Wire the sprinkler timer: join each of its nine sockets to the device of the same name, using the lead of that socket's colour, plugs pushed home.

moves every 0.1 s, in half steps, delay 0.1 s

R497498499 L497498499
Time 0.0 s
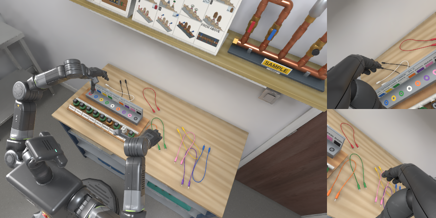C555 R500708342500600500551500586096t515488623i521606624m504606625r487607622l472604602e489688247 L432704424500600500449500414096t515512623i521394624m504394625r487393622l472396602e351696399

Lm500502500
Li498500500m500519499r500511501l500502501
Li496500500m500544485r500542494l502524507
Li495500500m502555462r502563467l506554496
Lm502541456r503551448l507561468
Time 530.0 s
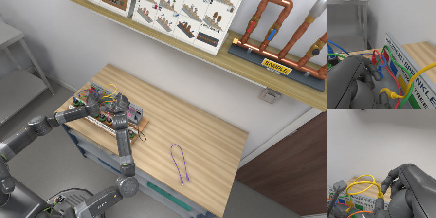C555 R451725416452567556541461582002t519534607i520556608m506545562r489543556l478542551e478741300 L415771450533575557585502448013t517473606i517433608m506456574r490460564l479461559e348752381

R469414483533498479500e499486503 L477396468502504499500
R473418488533500479500e496488506 L484392476499510503500
R476424491533500479500 L488416483495518504500
R478428497530502477500 L497448491496526501500
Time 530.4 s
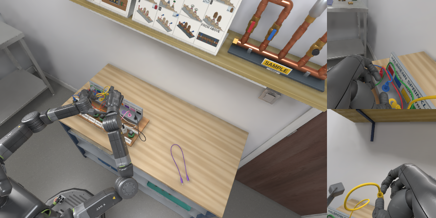C555 R445706413462559571532437570002t519534607i520556608m506545562r489543556l478542551e478738300 L410751443537573557583502444013t518473606i517433608m506456574r490460566l479461560e343746384

R483426499530504477500 L498466488498532501500
R484416497532504477500 L496474476500538500500e448500515
R490410495530506477500 L493480466500540500500
R495406497529506478500 L491482461499540498500
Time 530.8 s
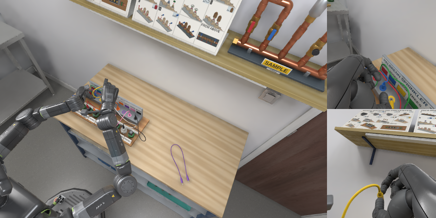C555 R442690413473548584521418554002t519534607i520556608m506545562r489543556l478542551e477735302 L411745440549574546567502426013t518473606i517433608m506456574r490460566l479461560e335744387

R500402500527508480500 L493484460499538498500
R504398501524508484500 L494484462499538498500
R504394499521506487500e484442514 L496484461500540500500
R503392497517506488500 L496484461500540500500
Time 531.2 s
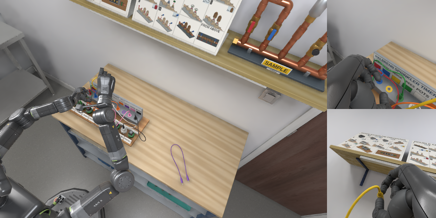C555 R443670414483535592512408537002t519534607i520556608m506545562r489543556l478542551e474728306 L410742431560574531544501410013t518473606i517433608m506456574r490460566l479461560e325746389

R503390495515506489500 L496484461499540498500
R501390496515506489500 L494484462499540498500e458502501
R501390497513506489500 L494484462499540498500e460500501
R503390497514508491500 L495484460500540500500
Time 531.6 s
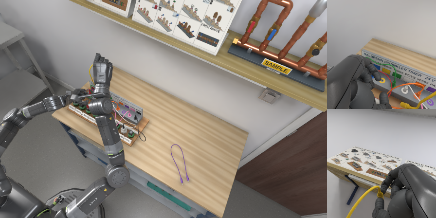C555 R444647414489526596505404527002t519534607i520556608m506545562r489543556l478542551e469713308 L409739423567573512517501401013t518473606i517433608m506456574r490460566l479461560e316748389

R503402495514506491500 L498484461497538499500
R503418495512506492500 L503486463497536499500
R503440497509504495500 L511488469500530500500
R501460497506504498500 L517490473500522500500
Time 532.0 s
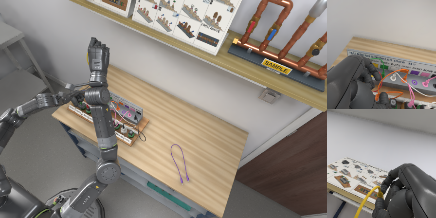C555 R445628414495519598500402519002t519534607i520556608m506545562r489543556l478542551e462699309 L409737415568573493490500400013t518473606i517433608m506456574r490460566l479461560e310748389

R501480497 L519492481500514500500
R501490496 L519494487
L512496492500502500500
hold
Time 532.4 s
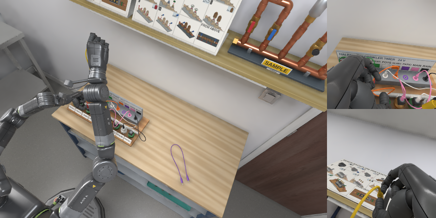C555 R445624414496517598500402517002t519534607i520556608m506545562r489543556l478542551e459696309 L413736411567573487481500402013t518473606i517433608m506456574r490460566l479461560e312748389

hold
hold
hold
hold
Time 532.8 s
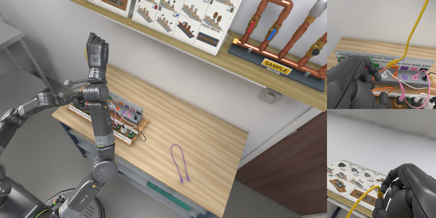C555 R445624414496517598500401517002t519534607i520556608m506545562r489543556l478542551e459696309 L413736411567573487481500402013t518473606i517433608m506456574r490460566l479461560e312748389

R501500496
R503500495
hold
hold
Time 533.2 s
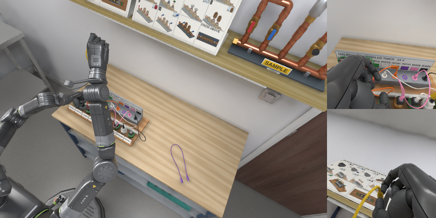C555 R445624414496517598500401517002t519534607i520556608m506545562r489543556l478542551e459696309 L413736411567573487481500402013t518473606i517433608m506456574r490460566l479461560e312748389

L499498498
hold
hold
hold
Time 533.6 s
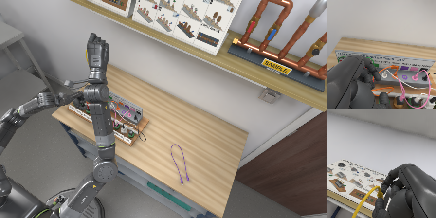C555 R445625414496517598500401517002t519534607i520556608m506545562r489543556l478542551e459696309 L413736411567573487481500402013t518473606i517433608m506456574r490460566l479461560e312748389

hold
hold
R498498494
hold
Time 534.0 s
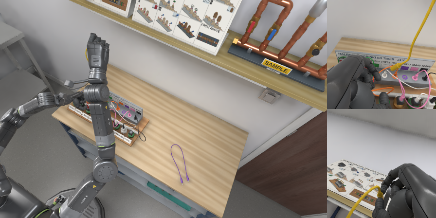C555 R445625414496517598500401517002t519534607i520556608m506545562r489543556l478542551e459696309 L413736411567573487481500402013t518473606i517433608m506456574r490460566l479461560e312748389

hold
hold
hold
hold
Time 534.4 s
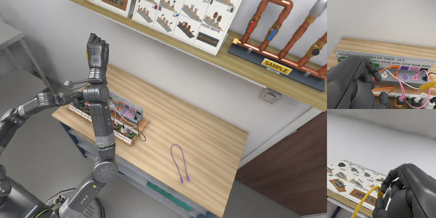C555 R445625414496517598500401517002t519534607i520556608m506545562r489543556l478542551e459696309 L413736411567573487481500402013t518473606i517433608m506456574r490460566l479461560e312748389

hold
hold
hold
hold
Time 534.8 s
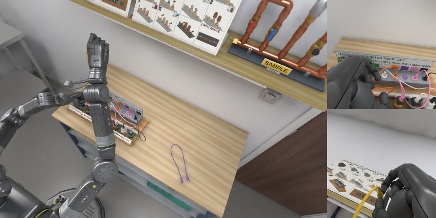C555 R445625414496517598500401517002t519534607i520556608m506545562r489543556l478542551e459696309 L413736411567573487481500402013t518473606i517433608m506456574r490460566l479461560e312748389

hold
hold
hold
Rt501512493i502488492
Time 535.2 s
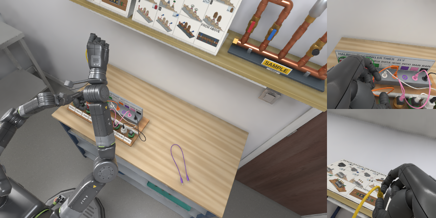C555 R445625414496517598500401517002t519534607i520556608m506545562r489543556l478542551e459696309 L413736411567573487481500402013t518473606i517433608m506456574r490460566l479461560e312748389

hold
hold
hold
hold
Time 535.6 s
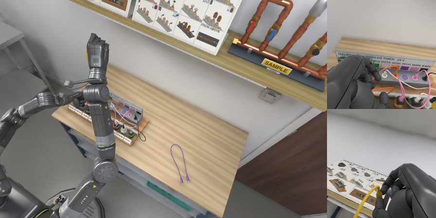C555 R445625414496517598500401517001t519534607i519555608m506545562r489543556l478542551e459696309 L413736411567573487481500402013t518473606i517433608m506456574r490460566l479461560e312748389

hold
hold
hold
hold
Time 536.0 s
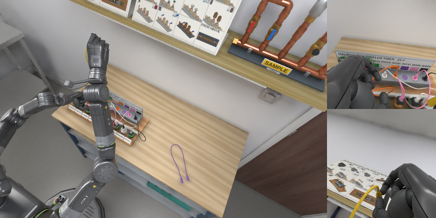C555 R445625414496517598500401517001t519534607i519555608m506545562r489543556l478542551e459696309 L413736411567573487481500402013t518473606i517433608m506456574r490460566l479461560e312748389

hold
hold
hold
hold
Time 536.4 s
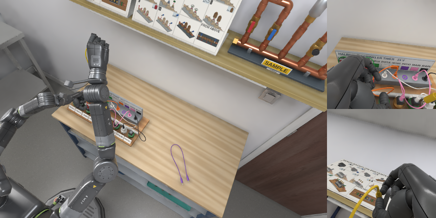C555 R445625414496517598500401517001t519534607i519555608m506545562r489543556l478542551e459696309 L413736411567573487481500402013t518473606i517433608m506456574r490460566l479461560e312748389

hold
hold
L510498491504500505500
L521498480508500510500
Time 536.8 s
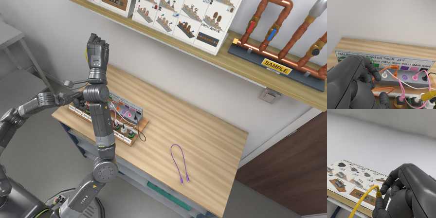C555 R445625414496517598500401517001t519534607i519555608m506545562r489543556l478542551e459696309 L413736411567573487481500402013t518473606i517433608m506456574r490460566l479461560e312748389

L536498469511498515500
L546498462514498518500
L551498458516498522500
L550498460514498523500e566458497
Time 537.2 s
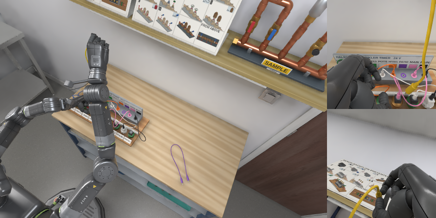C555 R445625414496517598500401517001t519534607i519555608m506545562r489543556l478542551e459696309 L421736405558581495482506402013t518473606i517433608m506456574r490460566l479461560e321744389

L540498468510498518500
L526498477509498514500
L512496485504500507500
hold
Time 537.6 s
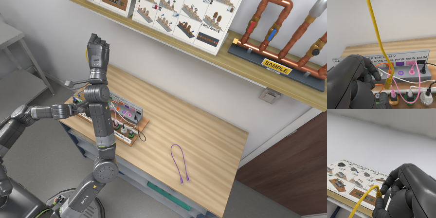C555 R446625413496517598500401517001t519534607i519555608m506545562r489543556l478542551e459696309 L428737400548588502482512402013t518473606i517433608m506456574r490460566l479461560e332738388

hold
Rt500512493
hold
hold
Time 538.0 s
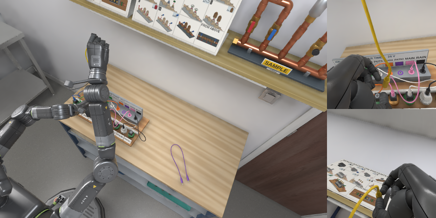C555 R445625414496517598500401517001t519534607i519555608m506545562r489543556l478542551e459696309 L428737400547588501482511402013t518473606i517433608m506456574r490460566l479461560e333737388

L499498498
hold
L497492503507502502500
L498488507511502503500
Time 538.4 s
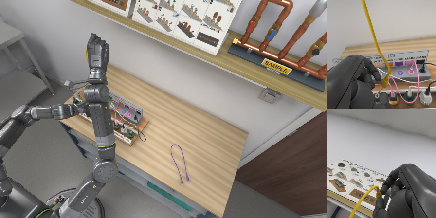C555 R445625413496517598500401517001t518534607i519555608m506545562r489543556l478542551e459696309 L428737400547588502482512402013t518473606i517433608m506456574r490460566l479461560e333737388

L506488504509502503500
L513496500504500501500
L518500496502500499500
L515502495
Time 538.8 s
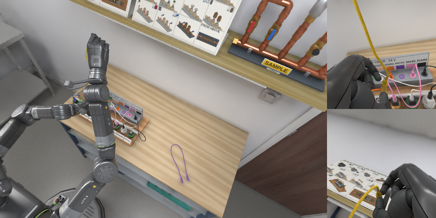C555 R445625413496517598500401517001t518534607i519555608m506545562r489543556l478542551e459696309 L430735401546589506480517403013t518473606i517433608m506456574r490460566l479461560e334736388

L508500497
hold
hold
hold
L499498498
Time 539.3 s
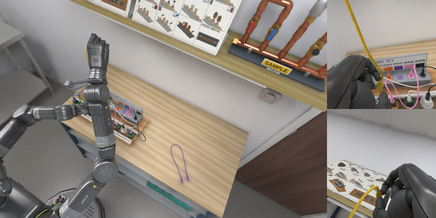C555 R445625413496517598500401517001t518534607i519555608m506545562r489543556l478542551e459696309 L431736401546588506480517403013t518473606i517433608m506456574r490460566l479461560e336736387

L499496498502500499500t500495500i500505500
L498494501504502499500
L496494501504502499500i501505500
Li501506500
Lt500499500
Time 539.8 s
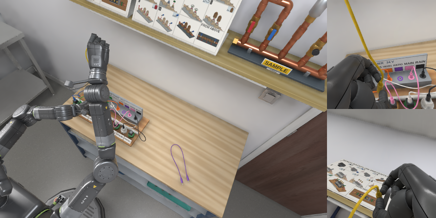C555 R445625413496517598500401517001t518534607i519555608m506545562r489543556l478542551e459696309 L431735401547588507480519404007t518469606i518437608m506456574r490460566l479461560e335736388

Lt500499500i500506500
Lt500497500i500506500
Lt500499500i500501499
Lt500496498i501504497m500500499r500500499l500500499
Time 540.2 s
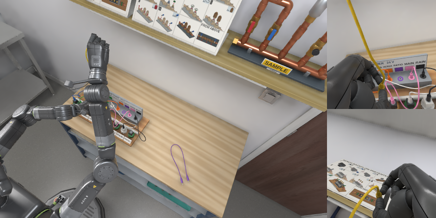C555 R445625413496517598500401517001t518534607i519555608m506545562r489543556l478542551e459696309 L431735401547588507480519404003t517467607i518443609m506456574r490460566l479461560e335736388

R499500498 Lt501492495i502508494m500500497r500500497l501500497
R501510497496498501500 L496498506499496498500t501488494i502512493
R508522499493496504500e514506491 L492498515499492498500m500500497r500500497
R515542501488494508500 L489500529499484496500t501488494i501513492m500500497r500500497l501500498
